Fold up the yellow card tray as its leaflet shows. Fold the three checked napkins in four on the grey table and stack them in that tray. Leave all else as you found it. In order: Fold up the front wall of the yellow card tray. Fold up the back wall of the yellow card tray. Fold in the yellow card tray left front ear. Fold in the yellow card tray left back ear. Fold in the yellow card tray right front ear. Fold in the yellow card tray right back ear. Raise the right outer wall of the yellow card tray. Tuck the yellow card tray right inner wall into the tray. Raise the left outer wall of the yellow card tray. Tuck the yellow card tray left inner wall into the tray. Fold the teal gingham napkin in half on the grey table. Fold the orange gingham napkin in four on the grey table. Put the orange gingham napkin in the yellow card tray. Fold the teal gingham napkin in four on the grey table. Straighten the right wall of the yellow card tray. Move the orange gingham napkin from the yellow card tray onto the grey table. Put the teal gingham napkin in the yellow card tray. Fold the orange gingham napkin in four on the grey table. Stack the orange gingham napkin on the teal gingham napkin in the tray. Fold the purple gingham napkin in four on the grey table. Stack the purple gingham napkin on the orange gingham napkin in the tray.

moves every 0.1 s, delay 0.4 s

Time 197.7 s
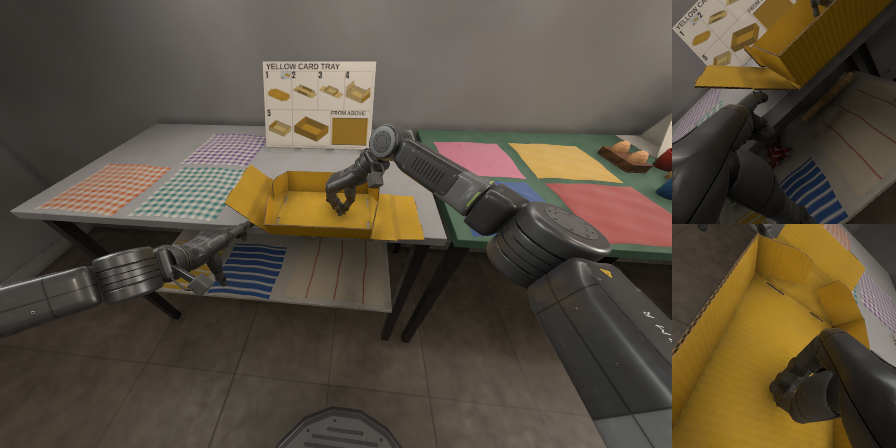C545 R496602362500600501403500524000t512542623i521547625m504550625r488551622l472590609e563560296 L430612329509596527469528409096t515513623i526357597m504394625r487394622l472396602e358553246 E506536

L484497490497504501500
L483494494496507502500e500504478
L482492497496508502500e500504481
L482492498496507502500e500504485
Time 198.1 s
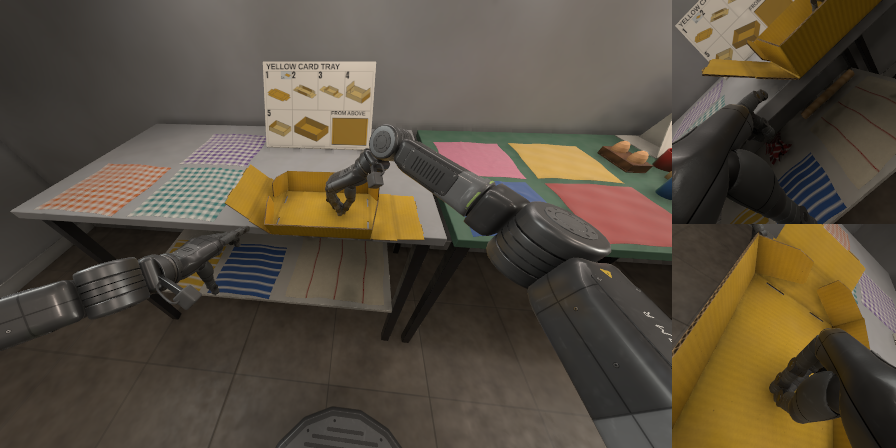C545 R496602362500600501403500524000t512542623i521547625m504550625r488551622l472590609e563560296 L426612324509596526469528409096t516513623i527356596m504394625r487394622l472396602e357554238 E506536

L483493498496507501500
L486494498496506501500
L489495499497505501500
L494496499498503501500
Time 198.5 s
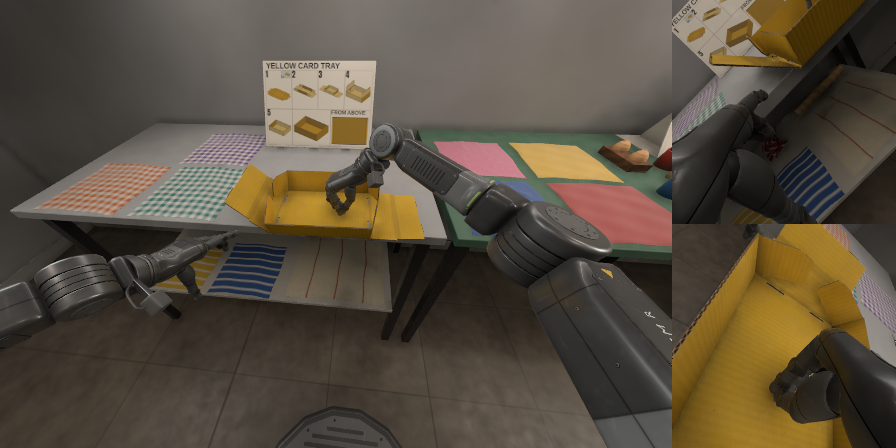C545 R496601362500600501403500524000t512542623i521547625m504550625r488551622l472590609e563560296 L419610320508597522462523410096t516513623i527356596m504394625r487394622l472396602e356555229 E506536

hold
hold
L501500501
hold
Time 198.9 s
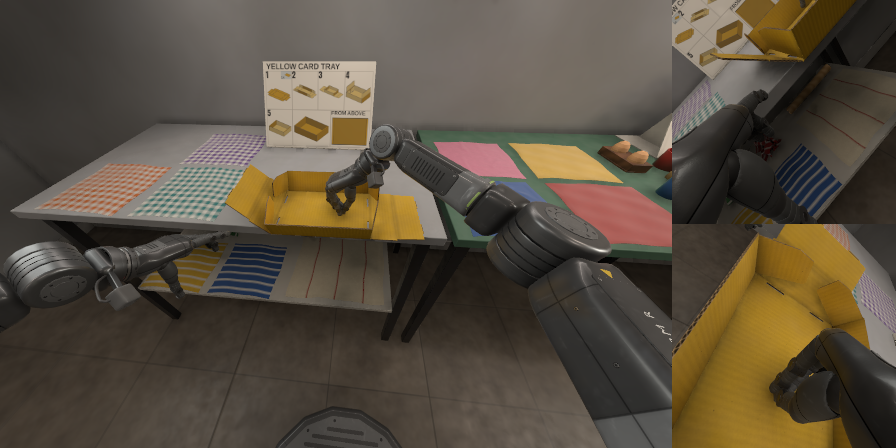C545 R496602362500600501403500524000t512542623i521547625m504550625r488551622l472590609e563560296 L413608319509598516455518413096t516513623i527356596m504394625r487394622l472396602e356556225 E506536

R501510499
R502505499
R504499499
R508487499
R511475498
R511466498
R510466497
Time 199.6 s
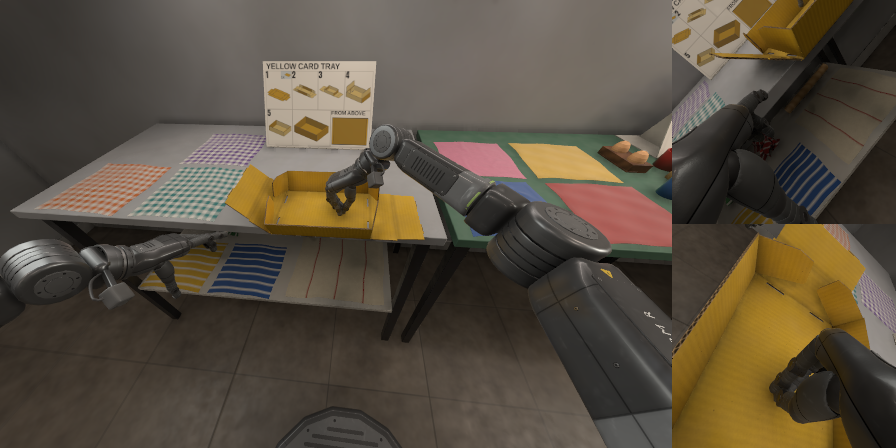C545 R496602362500600500403500523000t512542623i521548625m504550625r488551622l472590609e563560296 L412608319508598515454518413096t516513623i527356596m504394625r487394622l472396602e356556225 E506536

R510467498499500500500
R509469499
R508474499e500483500
R506482499t504508498i500497499
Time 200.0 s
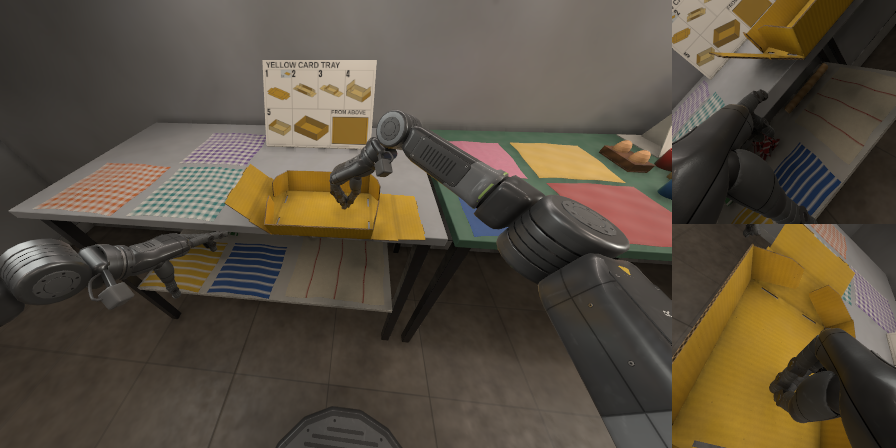C545 R499595361500600500403500523000t512543623i521548625m504550625r488551622l472590609e566556295 L413607319508598515454517413096t516513623i527356596m504394625r487394622l472396602e356556224 E506536

R505491499t503502500i500501500m500499500
R502496499
Rt502501499i500501500
Rt502501499
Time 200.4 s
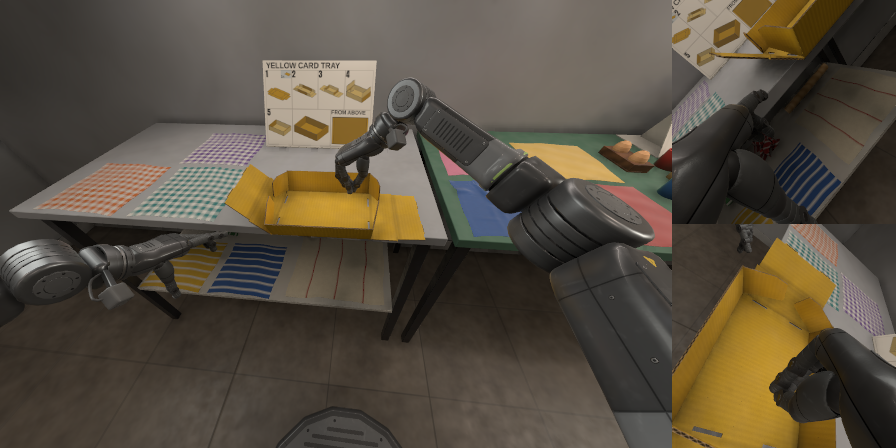C545 R502582361500600499403500523000t512543623i521548625m504550625r488551622l472590609e567550295 L412608319508598515454517413096t516513623i527356596m504394625r487394622l472396602e356556224 E506536

Ri501502500
Rt502503499
Rt505499500i501506502m500500499
Rt526514495i503531505m499516505r499506502l500501500
Rt543527484i507563497m498551507r496529505l499504499
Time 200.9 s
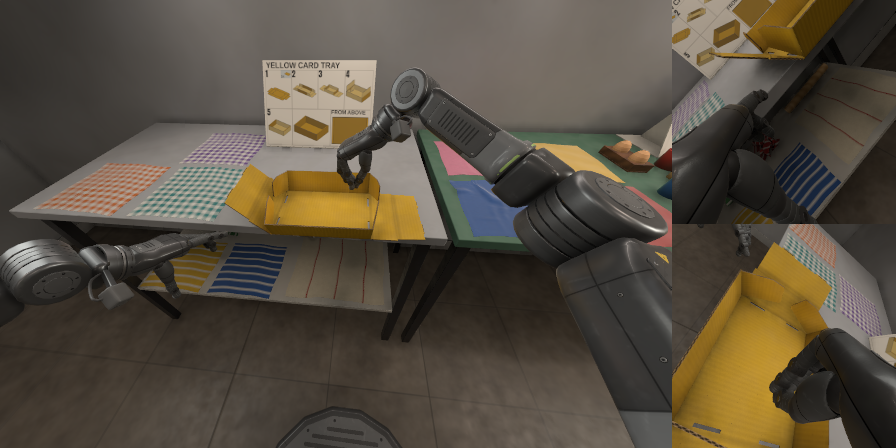C545 R503579361500600499403500523000t512541624i521548625m504550626r488551622l472590609e567548295 L412608319508598515454517413096t516513623i527356596m504394625r487394622l472396602e356556224 E506536

Rt543541469i505580477m500578495r494561498l494517491
Rt523545460i503566466m502578477r495578480l490527482
Rt503538463i500536474m502554470r496559475l492525482
Rt495523478m501525480r501530480l494517484
Rt492511490m500510490r501510491l497507492
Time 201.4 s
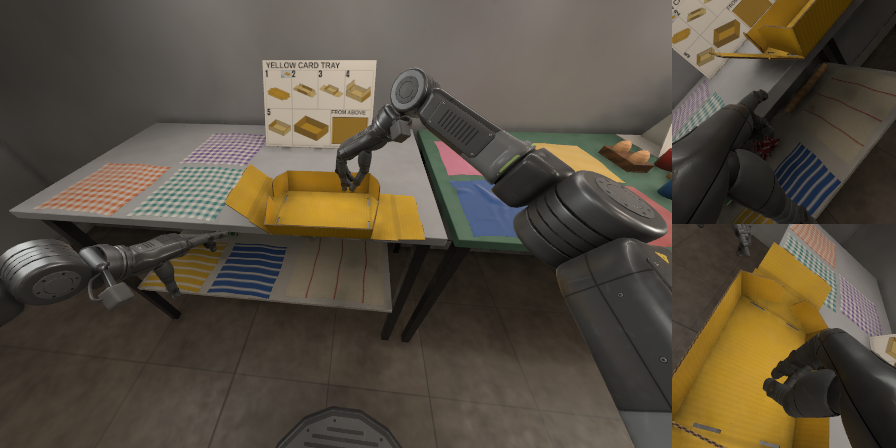C545 R503579361500600499403500523008t538552620i525579630m503569632r487560625l472591609e567548295 L412608319508598515454517413096t516513623i527356596m504394625r487394622l472396602e356556224 E506536

Rt496504498i499501499r501507493
R502500499t497502500i499500499 L500497500500502501500t499489502i495535525m500506500r500505500l500504502
R503501498501500502500t498501501 L499493503499505501500t499484502i494556529m500512500r500511500l500508505
R505503498501499504500t499500502 L497487506498508502500t500485501i495551522m500513500r500510499
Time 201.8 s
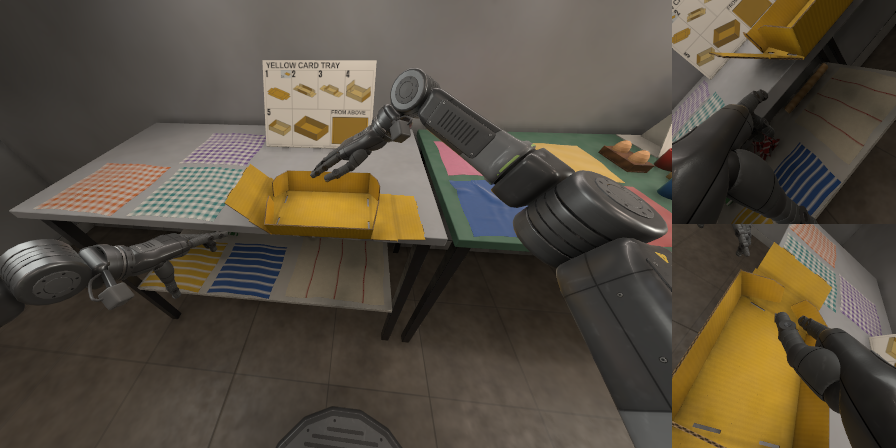C545 R503579361500600499403500523032t561600576i528643598m504650606r481638604l462620589e567548295 L412608319508598515454517413096t516513623i527356596m504394625r487394622l472396602e356556224 E506536

R507504497501499505500t500500501i500499500 L497482509497511503500t500489500i498530506m500513500r500510499l501509504
R507505497501498506500i500499500 L496479511497514503500t500492500i500508501m500512500r500511500l501506502
R508505496501498507500i500503496 L495477513496516503500t500494499i500505500m500505500r500511500l500508503
R508506496501497507500t501500499 L495476514496517503500t500499499m500505500r500505500l500507502
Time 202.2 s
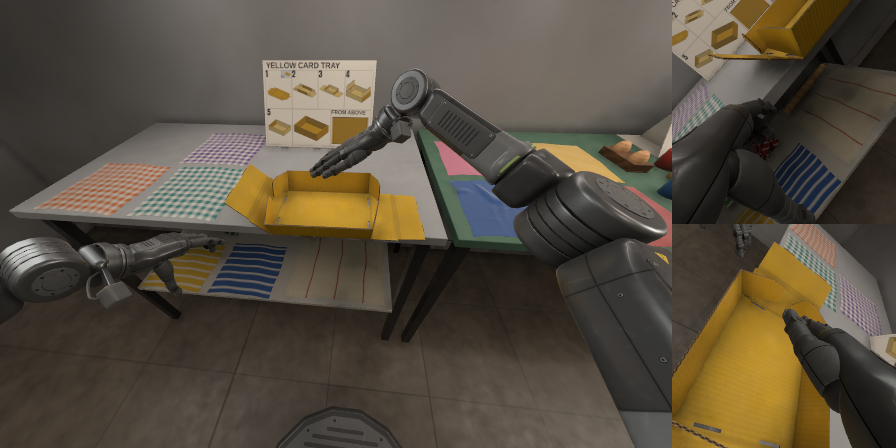C545 R503580361499600499403500523029t556604574i527642599m504653602r482644598l460623585e568549295 L412607319508599514451517414096t515504624i523386619m504400625r487399622l472399604e356556225 E506536

R509506497502498507500 L497476515496517504500t500498500r500503500l500506501
R509507497502498507500t499500500 L498477517497517503500t500494500i500504500m500504500
R509507496501498508500t499500500 L500478519498517503500t500498500i500500501m500501500
R509506496501498508500 L501480521499517502500i500499500
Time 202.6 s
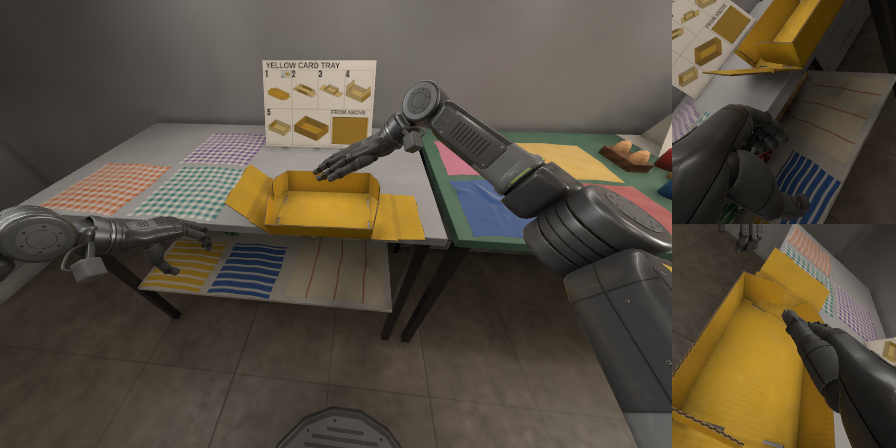C545 R505582360493600500403493521027t556604575i526638603m504653602r482645597l460623585e573553293 L410601323507599510438512422063t515492625i521414625m504414625r487411622l473408608e356554232 E506536

R509507496501498507500 L503481523499517502500
R509507496501497507500 L503482524499518502500
R508507497501497507500 L504482524499518503500e517485540
R508507497501498508500 L504484525499517502500e520485539
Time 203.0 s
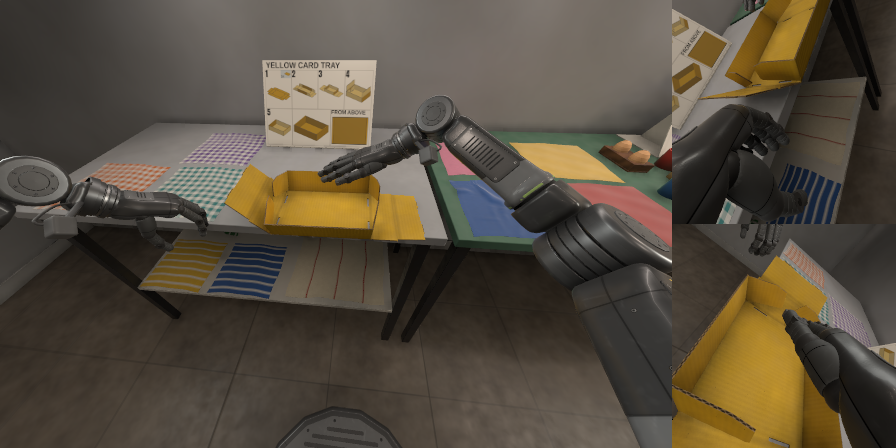C545 R508585359481598502403481518028t555604574i526640601m504653602r482645597l460623585e578559291 L409591330504600503419505441054t515487624i521419625m504418625r487416622l473415609e358551245 E506536

R509506496502498507500 L504486528500517502500e524486542
R509507496501498507500 L505493531500517501500
R508507497501498507500 L505497534500518501500
R508506497501498507500 L506500535500517500500
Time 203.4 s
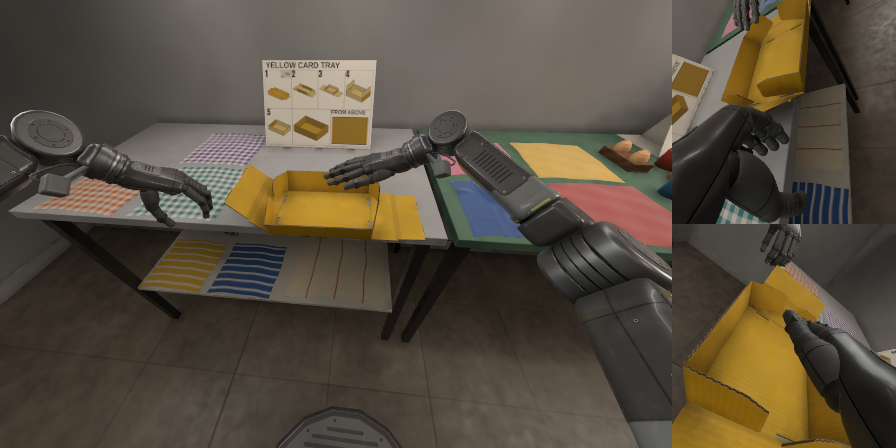C545 R511588358472596503405472514028t555604574i526640601m504653602r482645597l460623585e582565289 L409584340501600501407502463057t515489624i521417625m504417625r487416622l473415609e364546260 E506536

R508506497501498507500 L505500534500516501500
R507505496501498506500 L505500529501514501500
R505504497501498505500 L504500523501511501500
R503502497 L502500514501507500500
